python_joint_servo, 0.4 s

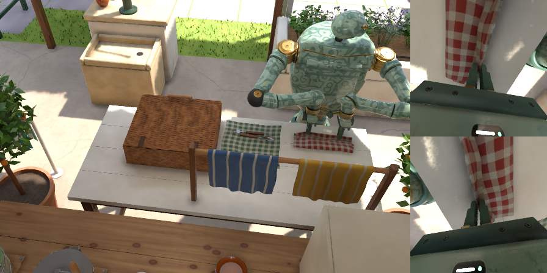R joints 79 29 -93 133 -158 115 155, 333 -81 37, 16 1 -99, 99 0 16, 7. L joints 85 28 -99 132 96 -108 50, 337 81 34, 16 0 -99, -99 -1 -16, 7. Torso joints 309. Base. Camera 1772 -420 1474, -68 -10 -73, -14 99 0
right.servo_j([1.371, 0.514, -1.623, 2.318, -2.760, 2.005, 2.705])
right.gripper.move(0.007)
left.servo_j([1.484, 0.496, -1.735, 2.302, 1.678, -1.879, 0.877])
left.gripper.move(0.007)
torso.move(0.309)
base.move(0.000, 0.000, 0.000)

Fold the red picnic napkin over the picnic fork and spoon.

right.servo_j([1.361, 0.515, -1.638, 2.326, -2.785, 2.001, 2.717])
left.servo_j([1.472, 0.492, -1.749, 2.308, 1.656, -1.883, 0.893])
left.gripper.move(0.008)
